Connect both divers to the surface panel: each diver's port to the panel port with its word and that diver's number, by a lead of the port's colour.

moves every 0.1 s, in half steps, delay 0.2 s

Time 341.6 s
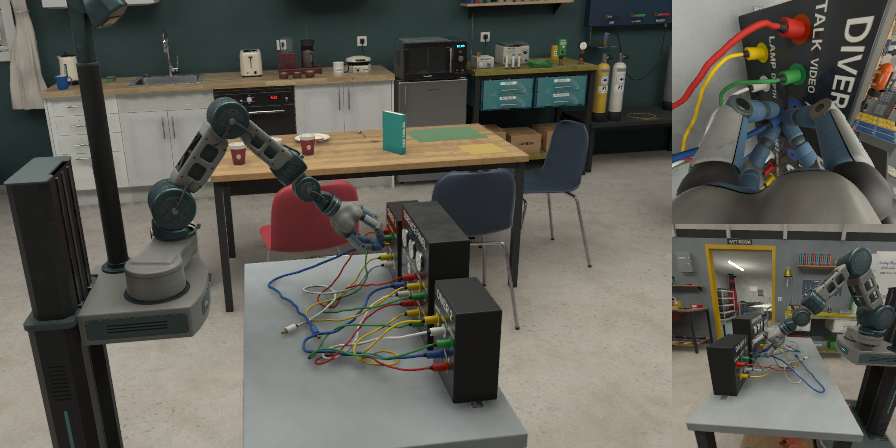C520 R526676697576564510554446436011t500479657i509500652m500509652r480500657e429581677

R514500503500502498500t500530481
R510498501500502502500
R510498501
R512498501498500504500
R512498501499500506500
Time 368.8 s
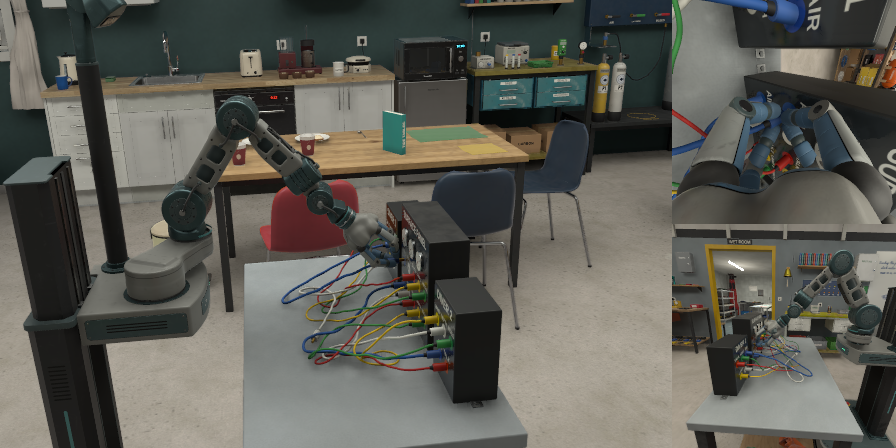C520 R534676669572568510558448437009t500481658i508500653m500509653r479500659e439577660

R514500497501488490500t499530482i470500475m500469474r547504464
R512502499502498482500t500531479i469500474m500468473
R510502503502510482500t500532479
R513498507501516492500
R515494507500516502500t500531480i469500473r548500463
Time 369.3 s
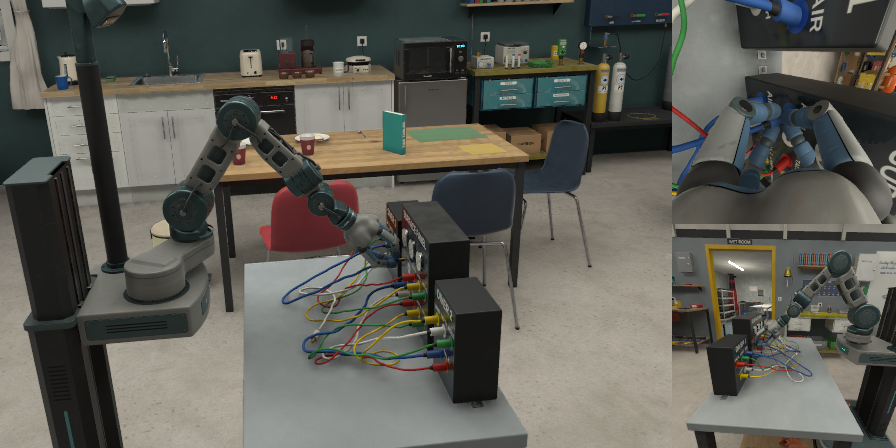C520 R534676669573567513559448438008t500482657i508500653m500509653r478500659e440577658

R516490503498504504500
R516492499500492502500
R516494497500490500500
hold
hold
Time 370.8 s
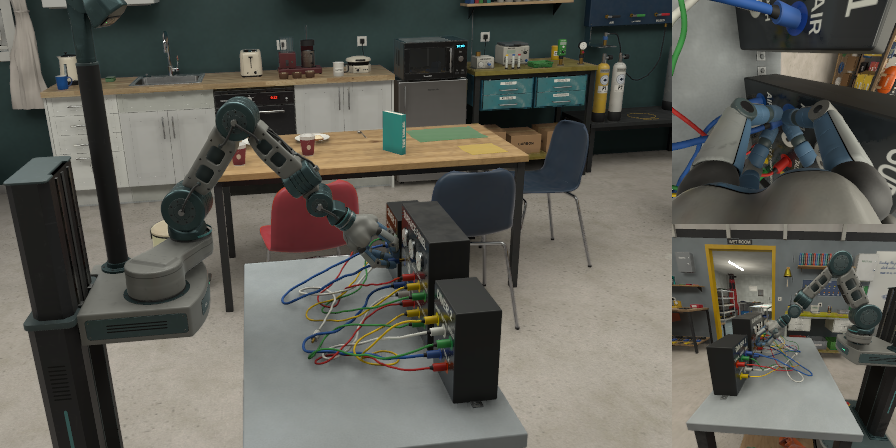C520 R534676669572568514560448439006t500485656i508500653m500510654r475500660e439578658

Rt500521487i477500483m500476483r542500473
Rt500522487i475500482m500474481r545500471
Rt500524485i473500479m500471478r547500467
R510498501500500500500t500524484i472500477m500470476r549500465
R514496501499500506500
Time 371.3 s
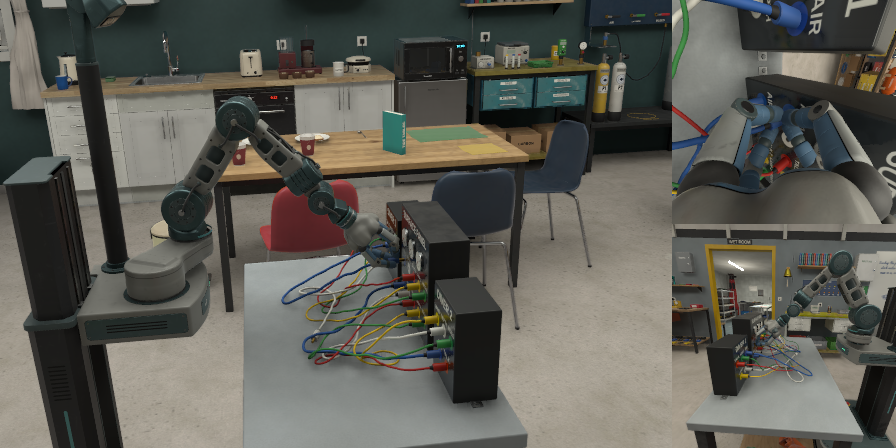C520 R534675669571569514561449439004t500486656i508500653m500510653r475500660e439577658

R516494501499498510500i472500478m500470477r548500466
R514496499500492502500t500524484i471500476m500469475r550500464
R512500497501486490500t500525483i470500475m500468474r551500462
R510504499503496484500
R510504503504510482500t500526483i469500474m500467473r552500461
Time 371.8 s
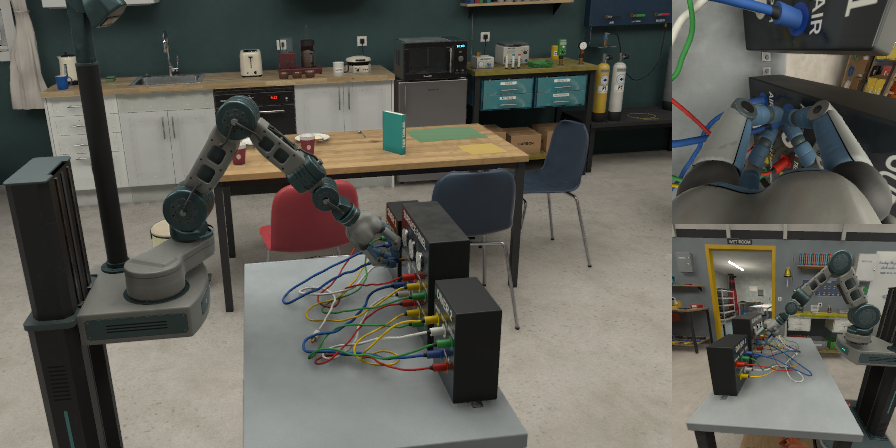C520 R534675669568572516565451442004t500487655i507500653m500510653r475500660e439577658

R513502507501516492500
R515496509498516504500
R514494503499504506500
R514496499500492504500
R514496497500490500500
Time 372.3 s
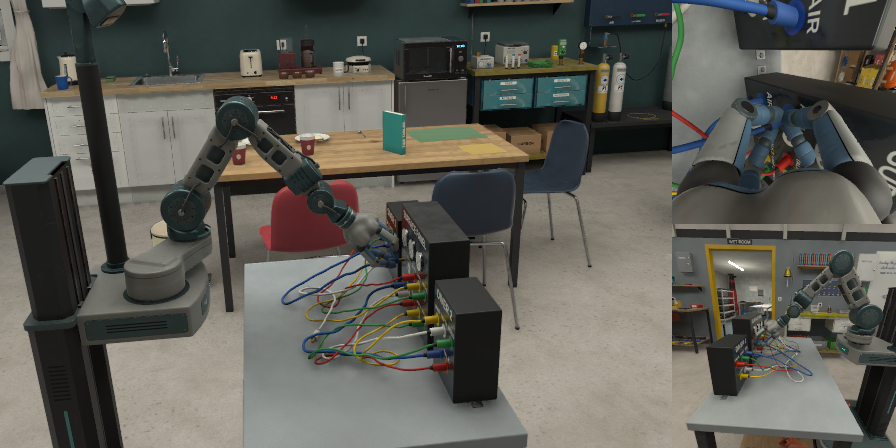C520 R534675669572569510558449437004t500487655i507500652m500510653r475500660e439578660

hold
R514498501
hold
R512498501502498496500
R498500498501494490500
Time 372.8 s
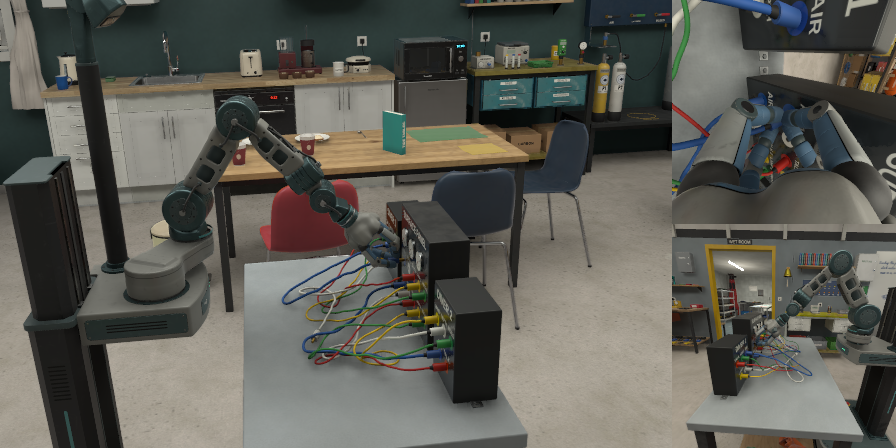C520 R534675669570570513562450440004t500487655i507500652m500510653r475500660e439577659

R486502497503490486500
R488502499503492490500
R498500500t500521487i475500481m500473480r546500469
R508500501t500517490i481500486m500478485r541500475
R512500501498500502500
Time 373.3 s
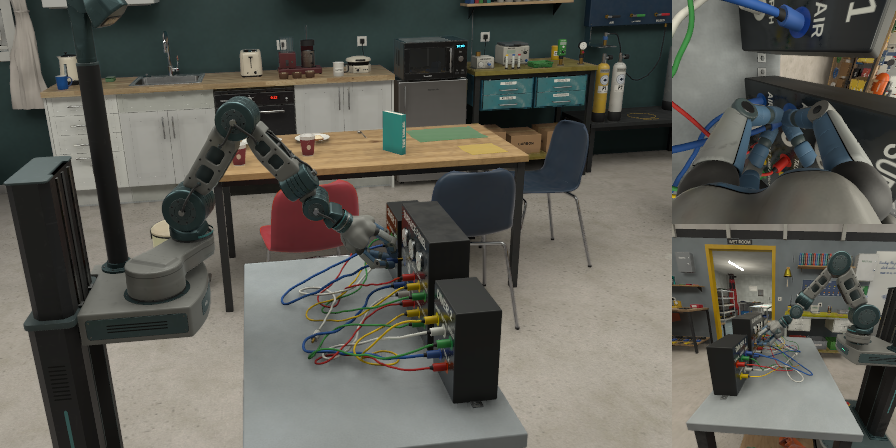C520 R532675669574565518561446442003t500487655i507500652m500510653r475500660e439577656

R510500501498500504500r541500475
R512496501498500504500t500518489i478500484m500476483r543500473
R512496501500500504500t500521487i475500481m500473480r546500469
Rt500523485i472500477m500469476r550500464
Rt500525484i470500475m500468474r551500462
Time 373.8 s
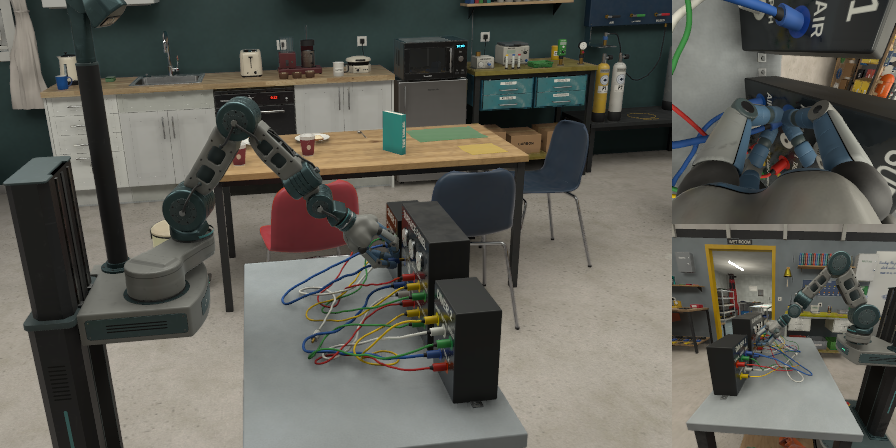C520 R534675669572567517563448442004t500487655i507500653m500510654r474500660e440577657

hold
hold
R514496503499500506500
R516494503497498510500
R516498501500490502500t500524484i471500476m500469475r550500463
R514502499503486490500
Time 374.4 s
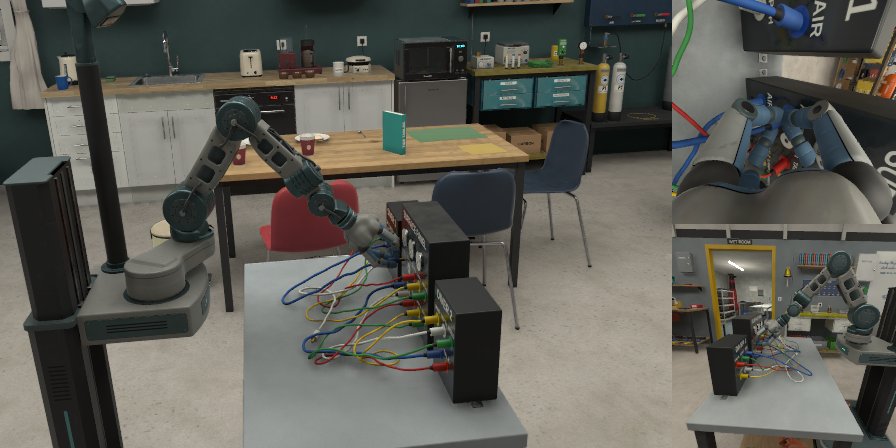C520 R534675669570569517564450442003t500487655i507500652m500510653r475500660e440577657

R512504501505496484500
R510504505502510482500
R513502509501518492500m500468474r551500462
R515496509500516504500
R516494505499502506500
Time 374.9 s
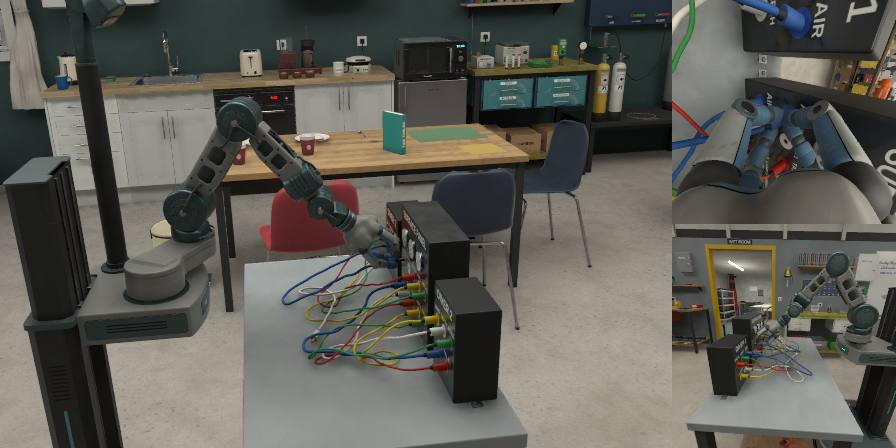C520 R534676669573566519563447443003t500487655i507500652m500510653r475500660e441577656

R516496501498490504500
R514496499500490500500
hold
hold
R504500500m500469475r550500464
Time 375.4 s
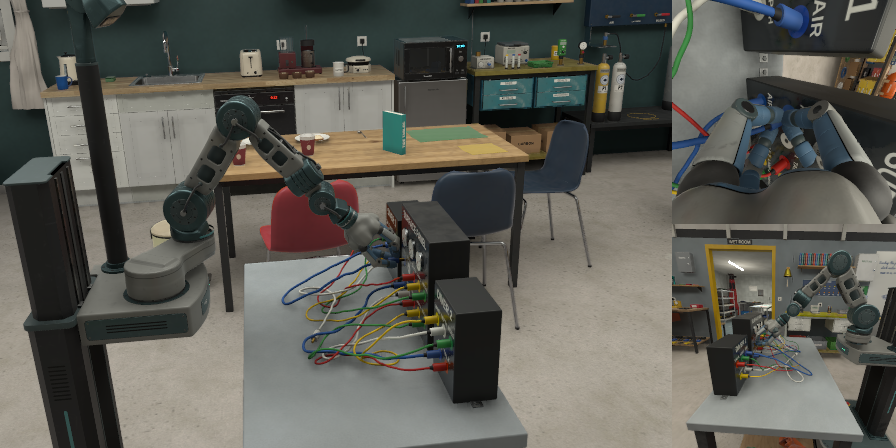C520 R534675669570569517564449442003t500487655i507500652m500510654r475500660e440577657

R494500497t500522486i473500479m500470477r549500466
R486502495t500521487i474500480m500472479r547500468
R480502496t500519489i478500483m500475482r544500471
R486500497t500514493i485500490m500482489r537500479
Rt500513493m500483489r536500480
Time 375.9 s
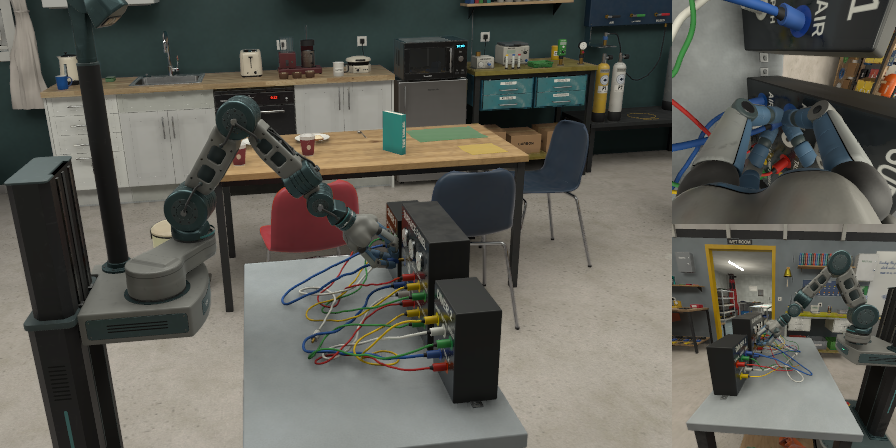C520 R532676668571568517563449442003t500487655i507500652m500510654r475500660e439576656

hold
Rt500511494i488500493m500486491r533500483
Rt500508496i494500496m500491495r527500487
hold
hold
R479494490t500507497i494500497m500492496r526500488
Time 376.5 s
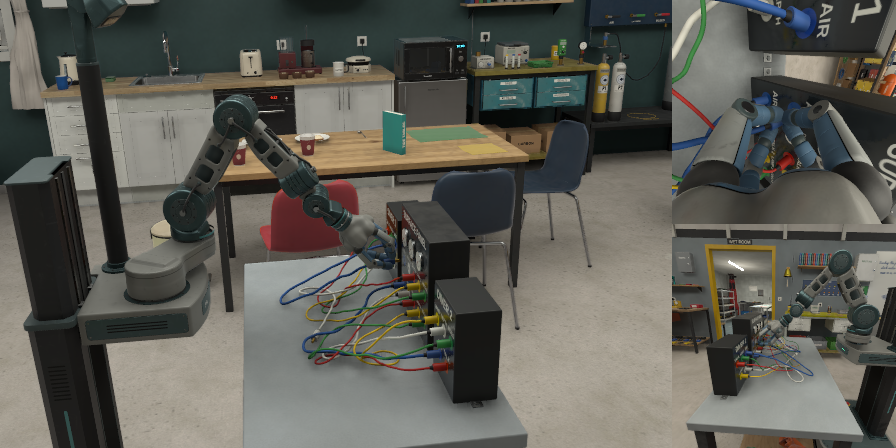C520 R531676668571568517563448442005t500487655i508500653m500511654r474500661e438576656

R456490480i495500497m500493496r525500488
R431488464500502502500t500506497i495500498m500494497r524500489
R415490449500508502500i496500498r523500489
R411498444500524504500t500508496i493500496m500491495r526500488e420482507
R415504443501540508500t500510495i491500495m500489494r528500486e416494526
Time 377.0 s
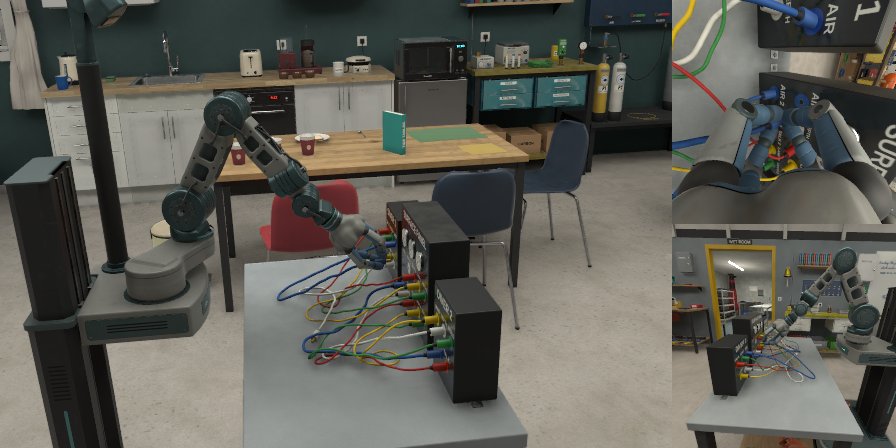C520 R522674664571568517563449442006t500486656i509500653m500511654r474500661e432573655

R421512449501554510500t500511494i489500493m500487492r531500484e423500535
R431516448499564510500t500513493i487500492m500485491r533500483
R437518451499570506500t500514492i485500490m500483489r535500480e466508543
R442518455496572502500t500514492i484500490m500482489r536500480e490516545
R444522457496574500500e514524547
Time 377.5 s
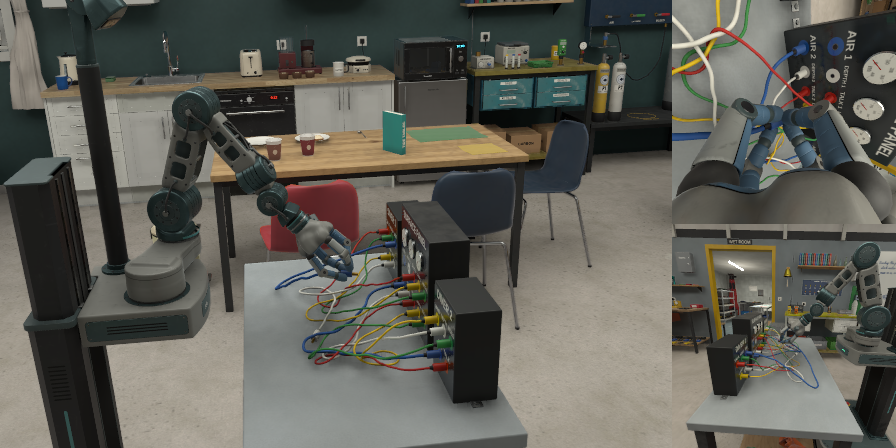C520 R500676649568573491540453422005t500486656i508500653m500511654r474500661e413571660

R450528458494574499500i485500490e529530550
R450534458492572497500
R444540459492568495500
R444552459491562493500
R444564461491550493500
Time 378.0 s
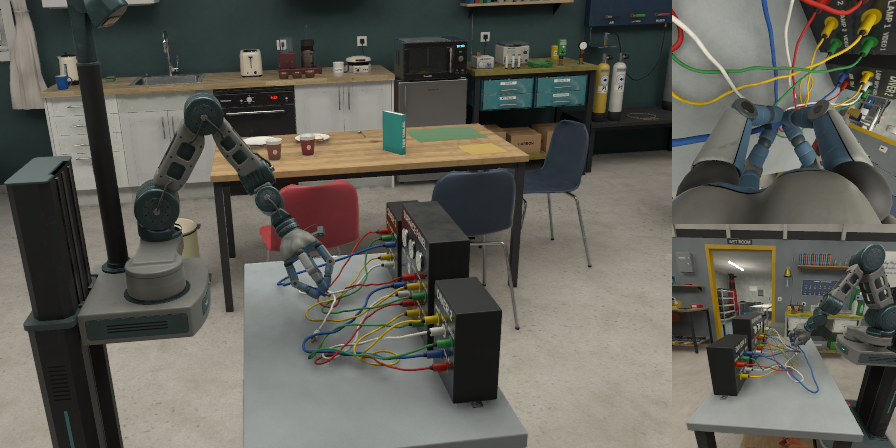C520 R485683636548572450486450414005t500487655i508500653m500510654r474500661e417577671

R449572468493530495500
R458572478
R471562487
R482546496t500513493i486500491m500483490r535500481
R492524501t500507496i493500495m500491494r527500486
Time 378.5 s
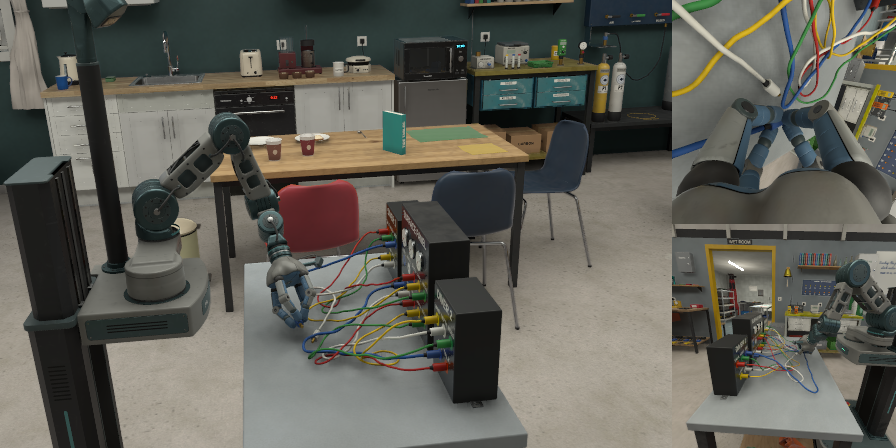C520 R471699627530567432454448428005t500487655i508500653m500510654r474500661e430592678

Rt500495500i508500501m500506500r511500493
Rt500487502i519500504m500516503r499500497
R500504502t500488501i519500504m500516503r497500497
Rt500491501i514500504m500513503r495500499
Rt500493501r495500500
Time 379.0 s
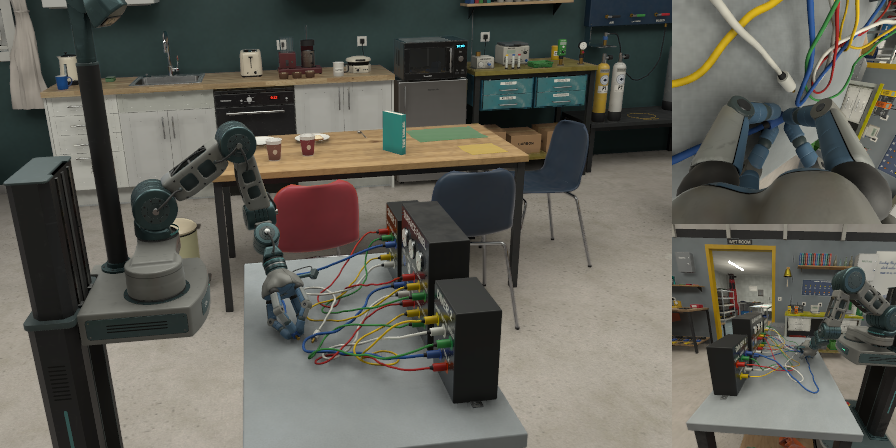C520 R469705626530567432454447428017t500479657i514500654m500515655r476500658e433597680

Rt500494501r495500500
Rt500494501
Rr496500501
R500500502t500497501i498500499m500498499r498500500
R500498500500502500500t500505498i489500495m500488495r509500497
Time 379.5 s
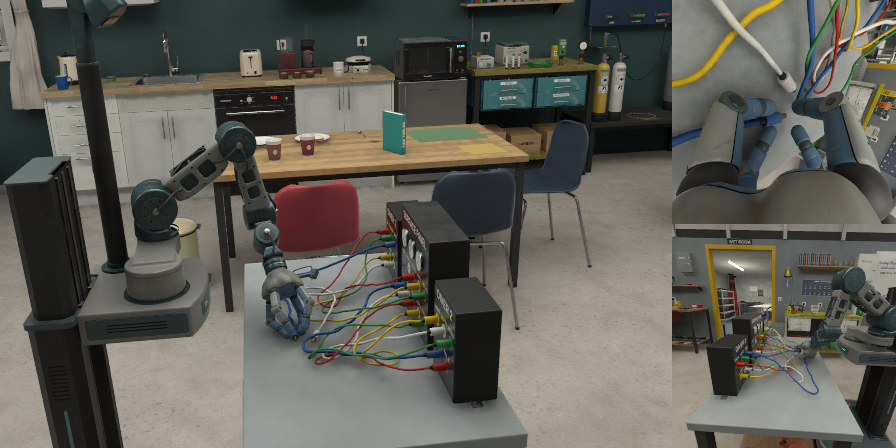C520 R469705626530567432454447428037t500472656i528500658m500528657r472500656e433597680

R500496498498504500500t500512495i480500490m500479490r519500492
R502496498498504500500t500516493i477500488m500476488r524500489
R500498500498504498500t500509497i486500494m500487494r514500494
R500500500496506498500t500499501i502500502m500504503r499500501
R500500500496506498500t500493504i510500506m500511506r491500506
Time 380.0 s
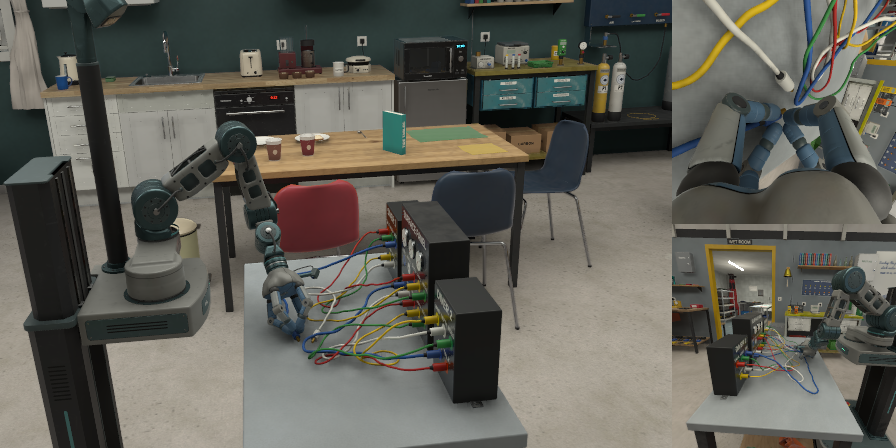C520 R469704626529566431452447430010t500481653i510500650m500510649r486500651e433597680

Rt500491504i512500505m500512505r488500506
Rt500492504i515500505m500514505r482500508
Rr479500508
Rt500497501r478500508
Ri503500501r478500508
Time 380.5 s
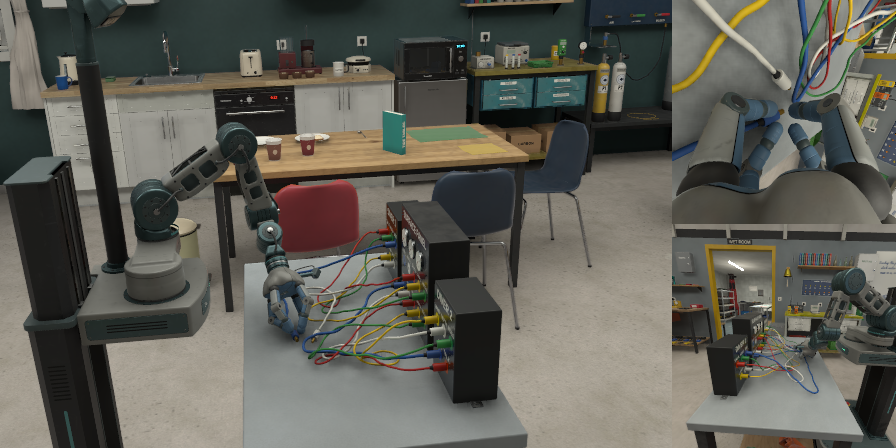C520 R469704626527564428449446433027t500475656i521500655m500522655r485500652e433598681

Rr496500502
Rr501500500
hold
Rr501500499
Rr501500499
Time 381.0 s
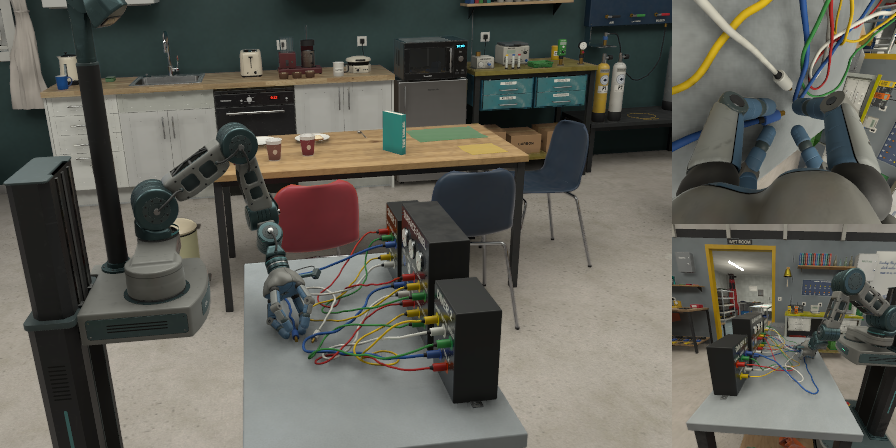C520 R469704626527564428450446433036t500472657i528500657m500528657r470500659e433598681

R500502502500512500500r501500499
R502504504500524500500
R506504503500532500500r501500500
R504506502500534500500t500503500i497500500m500497500r503500500
R502506504500522500500t500511500i489500500m500489500r511500500
R503508506500508500500t500511500i489500500r511500500
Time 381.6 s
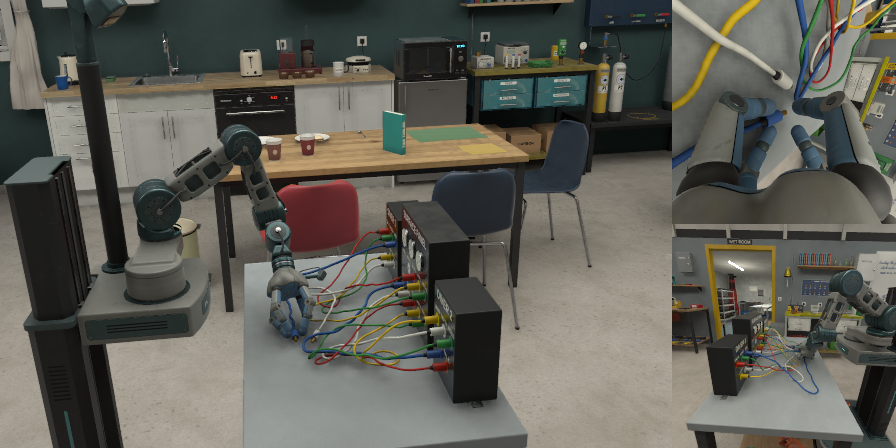C520 R469705626516564425440446441036t500472657i528500657m500528657r472500657e436600682

R500508504t500501499i499500499m500499499r500500499
R500508502t500503496i495500496m500495496r507500495
Rt500509493i488500491m500488491r515500490
R500508502t500511494i483500490m500483490r519500490
Ri487500493m500488493r518500491
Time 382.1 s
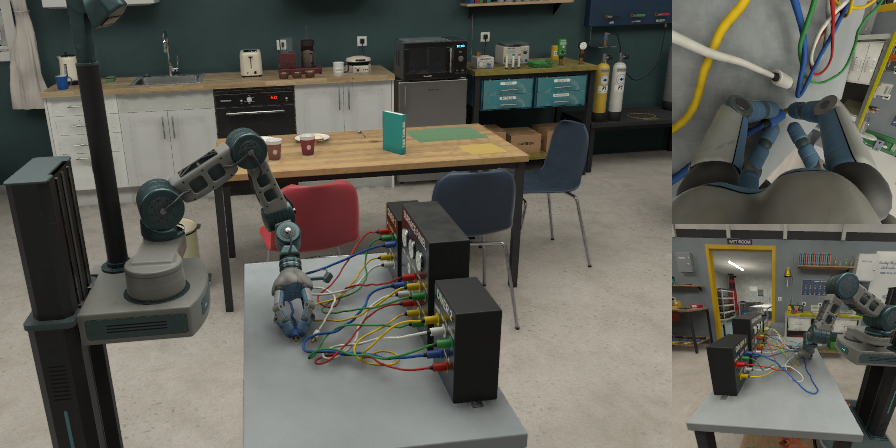C520 R469706627509564423434446447023t500478657i520500656m500520656r478500657e439602683

R500506502i494500497m500494497
hold
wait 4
R500492502504500502500t500512494i492500495m500492495r520500489
R502476504506498501500t500513493i490500494m500490494r522500488
R508452503508496501500t500511494i493500496m500493496r519500490
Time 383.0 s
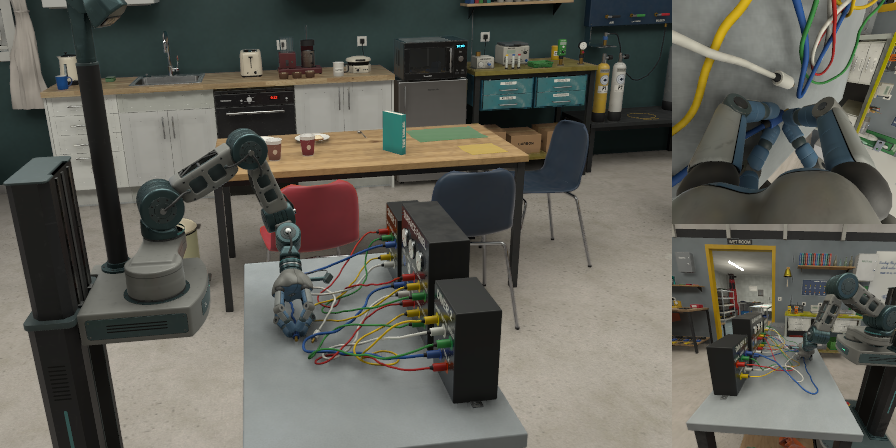C520 R469706627509564424434446447012t500479655i511500651m500510651r479500655e439603683

R513438507510490501500t500506497i501500500m500501500r511500495
R521428514510476505500t500504498i503500501m500503501r509500496
R528426524511460509500
R533432529511446509500t500507497i498500499m500498499r512500494
R537442531509436509500t500510496i495500497m500495497r515500493
